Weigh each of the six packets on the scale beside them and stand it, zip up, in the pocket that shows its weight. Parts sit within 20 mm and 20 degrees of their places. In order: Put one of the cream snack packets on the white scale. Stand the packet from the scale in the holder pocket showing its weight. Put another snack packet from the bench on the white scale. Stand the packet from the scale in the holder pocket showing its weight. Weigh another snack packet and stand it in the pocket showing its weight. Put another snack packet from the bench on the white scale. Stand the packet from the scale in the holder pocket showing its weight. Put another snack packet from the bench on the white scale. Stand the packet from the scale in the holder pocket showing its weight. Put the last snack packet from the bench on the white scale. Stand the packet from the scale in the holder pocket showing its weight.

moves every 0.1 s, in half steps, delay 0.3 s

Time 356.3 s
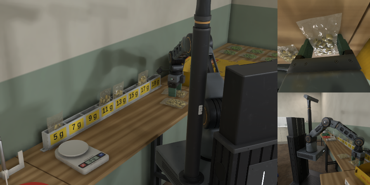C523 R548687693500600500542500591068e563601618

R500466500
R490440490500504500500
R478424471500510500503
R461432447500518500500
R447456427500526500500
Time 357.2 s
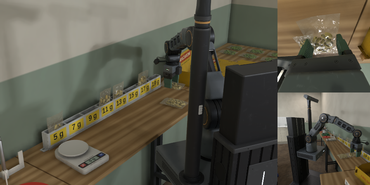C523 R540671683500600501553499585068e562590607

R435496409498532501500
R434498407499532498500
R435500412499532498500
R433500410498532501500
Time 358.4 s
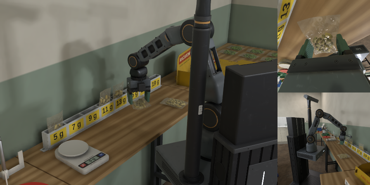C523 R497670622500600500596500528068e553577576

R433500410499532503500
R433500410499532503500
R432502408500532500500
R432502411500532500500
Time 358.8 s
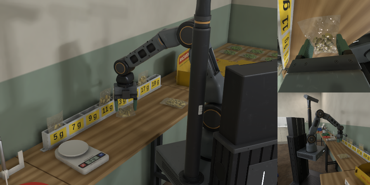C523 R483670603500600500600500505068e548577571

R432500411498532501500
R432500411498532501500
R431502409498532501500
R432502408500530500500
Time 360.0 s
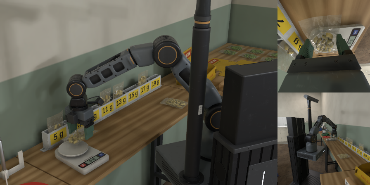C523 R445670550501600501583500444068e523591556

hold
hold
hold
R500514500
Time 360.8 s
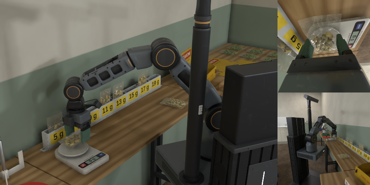C523 R444673549500600500582500443068e522592555

R498512501500500500526
R500506500
hold
hold
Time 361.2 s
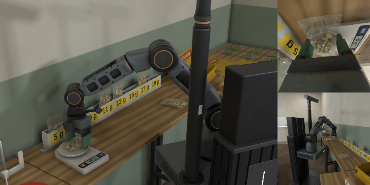C523 R444678549500600500582500443068e521593555

hold
hold
R500498500498500501500
R501498502490500507500
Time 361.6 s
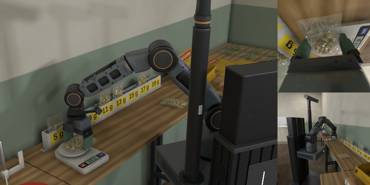C523 R444678549500600500582500443094e521593555

R501498502480500514500
R502498503472500519500
R502498503469500521500
R502496503468500524500
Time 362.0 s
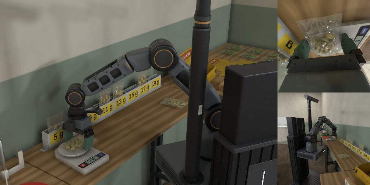C523 R444678549495600493582500443094e523591557

R502496503468500524500
R502498503467500523500
R502498503467500523500
R501498502467500523500
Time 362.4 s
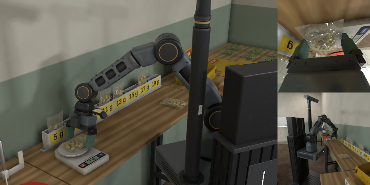C523 R445677550479593471582500443094e528587561

R501496502467500523500
R502498503467500523500
R503498505467500523500
R502498503467500523500
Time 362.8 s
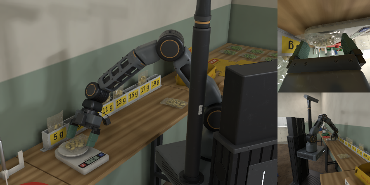C523 R445677550465579450582500443094e529587566

R502496503467500523500
R503496505468500524500
R503498505470500523500
R502498506472500519500
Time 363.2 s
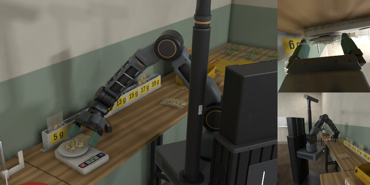C523 R446676551454558433582500443094e528588571

R502498503477500516500
R502498503487500509500
hold
R500500500
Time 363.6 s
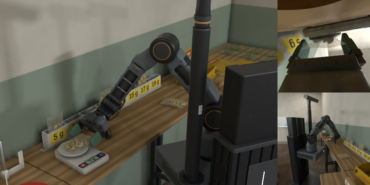C523 R446676552447536424582500443094e524592575

hold
R500500500500500500474
hold
hold
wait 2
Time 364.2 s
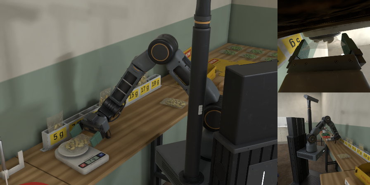C523 R447676552446534423582500443091e524593576

hold
hold
hold
R500500500502500499500
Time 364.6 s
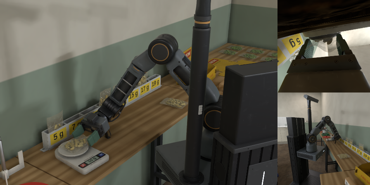C523 R447676552446534423582500443068e524593576

R500492500510500493500
R502484499520500486500
R502476499526500482500
R500476500530500480500
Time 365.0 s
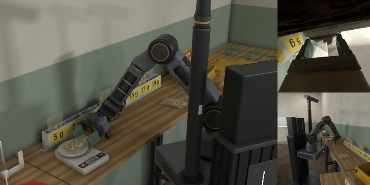C523 R446676552447537424582500443068e525592575

R498476501531500479500
R499476498533500477500
R498476497532500476500
R497476495532500476500
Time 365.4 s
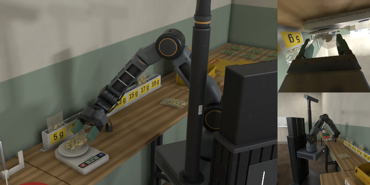C523 R447671552454559434582500443068e532586570

R495478493533500477500
R494478492533498477500
R494478492533496477500
R495480493531494479500
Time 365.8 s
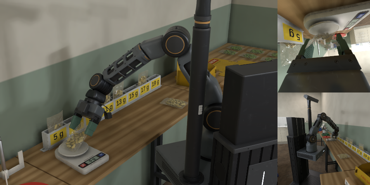C523 R446666551466580451582500443068e535583565

R495478493531492479500
R495476493534488479500
R495474493534486479500
R497472495534484482500
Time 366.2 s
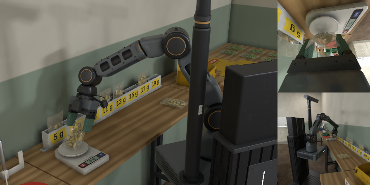C523 R445661550481594470584500446068e533584561

R496472498532482483500
R497472499533480485500
R498472504534476486500
R498472508533472487500
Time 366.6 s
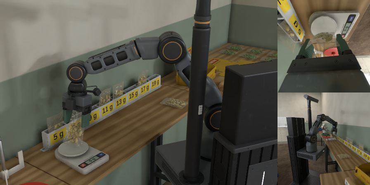C523 R444655548496600493590500456068e528587557

R501476519532462490500
R502482530527454494500
R506488544519444496500
R508492555512436499500
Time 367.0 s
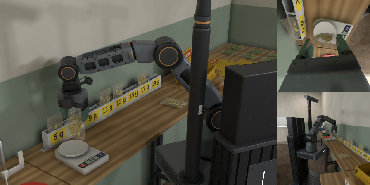C523 R444650550504598518597500477068e525590553

R512494560508432502500
R510496561508430502500
R509498559507432503500
R506496559507432503500
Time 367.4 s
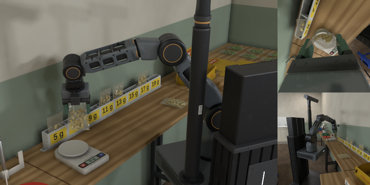C523 R445648561494596528598500521068e531585555

R490496563506434505500
R470498562505438504500
R459500553502454503500
R460500537501470502500
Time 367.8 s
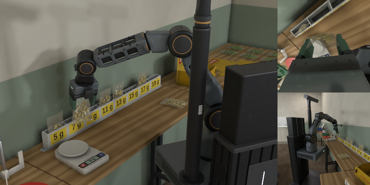C523 R445647574477594526576500565068e539581560

R475498520500484500500
hold
hold
hold
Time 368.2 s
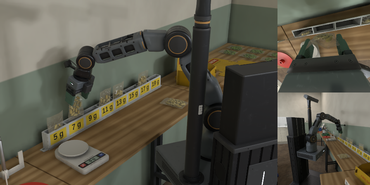C523 R438647582471593520557500582068e535583564

hold
R500500500
R495502503502500503500
R485506510506500508500
R485522513506502508500
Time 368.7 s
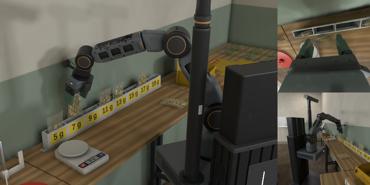C523 R438647582471593520557500582068e535583564

R490548510505502507500
R495566506
R498568501
R500556500
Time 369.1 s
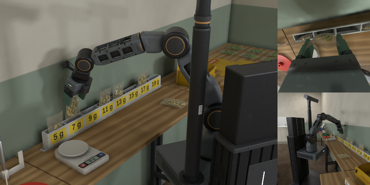C523 R435652584466591524558500582068e533584564

R502540499
R500524500500500500518
R500510500
hold
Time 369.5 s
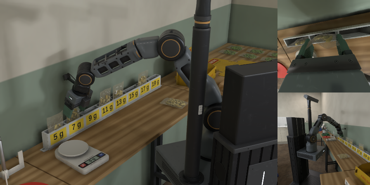C523 R435664585466591524558500582068e530586564

hold
hold
hold
hold
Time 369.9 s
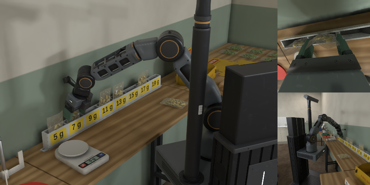C523 R435665585466591524558500582077e529587564

hold
hold
hold
hold
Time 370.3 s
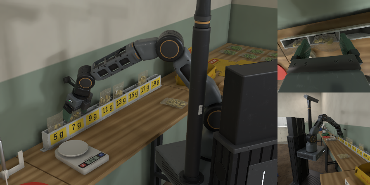C523 R435665585466591524558500582086e529587564

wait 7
R520492486498500497500
R544486472493500490500
R570478471491498487500
R589480485489498484508
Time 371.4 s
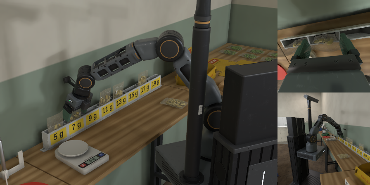C523 R435665585466591524558500582086e530586564

R599486514490500485500
R603496544492500488500
R599502563493498490500
R594506569494498492500
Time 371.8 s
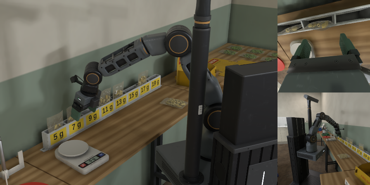C523 R450661580475595517557500582086e542579563

R590508574494498492500
R588510575496498491500
R590510574497498492500
R590512574495498493500
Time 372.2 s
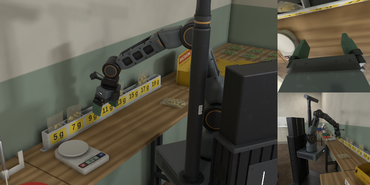C523 R471662593480597513556500583094e554575566

R590516574495498493500
R588518575497498492500
R588518575497498492500
R590518574497498492500
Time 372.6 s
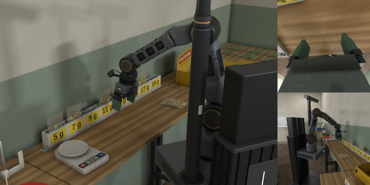C523 R489664608485598509554501584094e561574568

R589520573497498492500
R589520573497498492500
R588522575497498492500
R588522575497498492500
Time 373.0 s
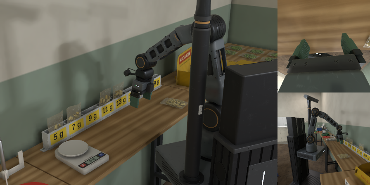C523 R507668624489599506553501585094e563574571

R587522574497498492500
R587524574497498492500
R586524572
R581524568498500494500
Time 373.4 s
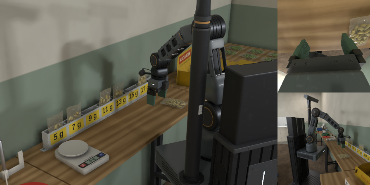C523 R523672637494600503552500586094e564575577

R567520556498500494500
R550514541498498494500
R527508522
hold
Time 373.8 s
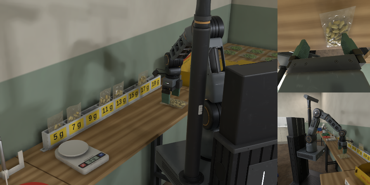C523 R542678653498600501551500586094e566578589

R501500502
hold
hold
hold
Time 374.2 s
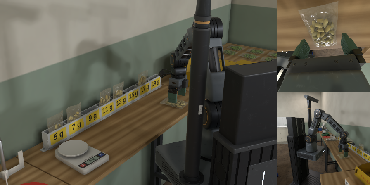C523 R547679657500600500550500587094e566579591

R490514507
R482528512500502500500
R484536511
R493534505
R498528501
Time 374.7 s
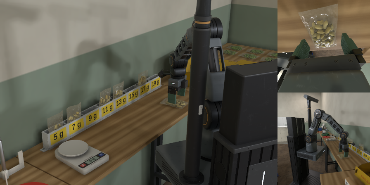C523 R546681658500600500550500587094e566580592

R500518500
hold
hold
hold
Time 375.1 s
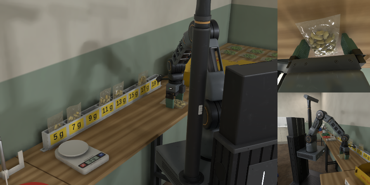C523 R544688659500600500551500586094e563583598

R500502500500500500476
hold
hold
hold
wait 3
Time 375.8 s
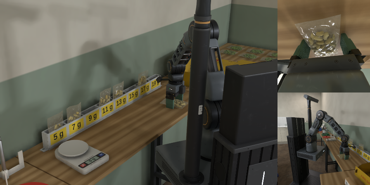C523 R545688659500600500551500586081e564583598

hold
R500490500
R500468500
R492442491500504500500
R477426474500510500500
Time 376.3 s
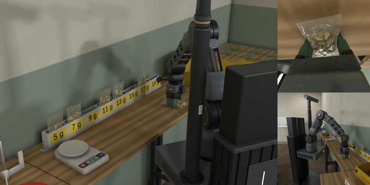C523 R544687659500600500551500586070e564583597

R458432453500520500500
R441454436500528500500
R430476427498532501500
R427488422498534501500
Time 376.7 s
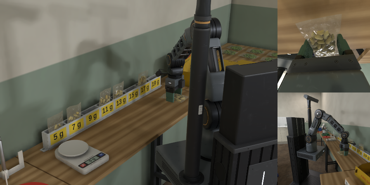C523 R541675656500600501555500583070e565578587

R427494419500536500500
R427496419500534500500
R425498418498534501500
R426500420498536501500
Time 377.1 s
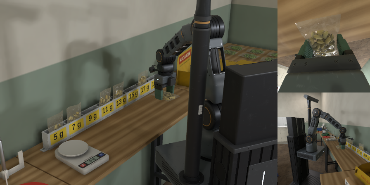C523 R527670640500600500573500568070e563575577

R426502420498536501500
R423500419500534500500
R423500419500534500500
R425502418498536501500
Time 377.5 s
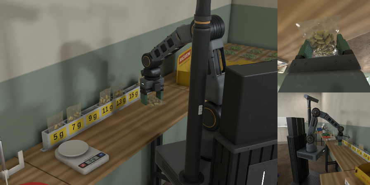C523 R512670623500600500588500547070e561574572

R426502420498536501500
R426502420498534501500
R424502421498534501500
R425502418500536500500
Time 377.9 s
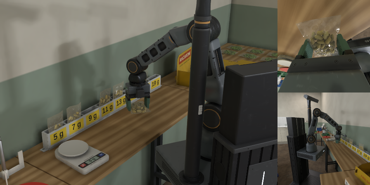C523 R496670605500600500597500523070e556575569

R425502418500536500500
R425502418499534503500
R423502419499534503500
R423502419500536500500
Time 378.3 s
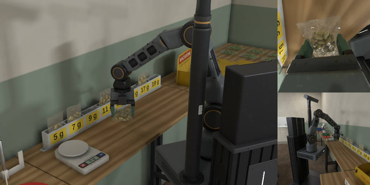C523 R481670588501600500600499498070e548577567

R423502419500536500500
R425502418498536501500
R426502420498534501500
R428504423498532501500
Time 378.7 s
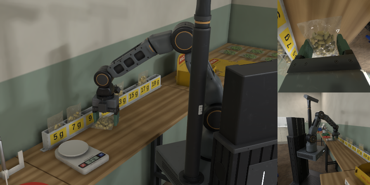C523 R465670571501600501596500473070e537581563

R438504434500528500500
R452502448501522502500
R467500467499514503500
R487500487498506501500
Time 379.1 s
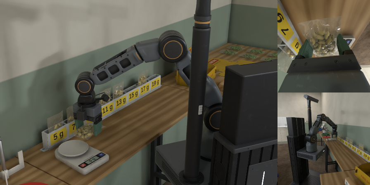C523 R450670555500600500587500451070e526589557

hold
R500500500
hold
R500506500
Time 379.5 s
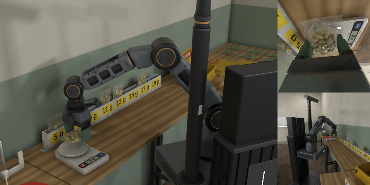C523 R444670549500600500582500443070e523591555

R501520502
R501530502
R500530500
R500524500
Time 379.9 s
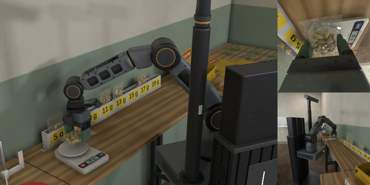C523 R444671549500600500582500443070e523591555

R500516500
R500510500500500500524
hold
hold
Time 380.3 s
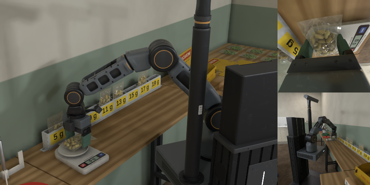C523 R444677549500600500582500443070e521593555

hold
hold
hold
R501498502496500505500
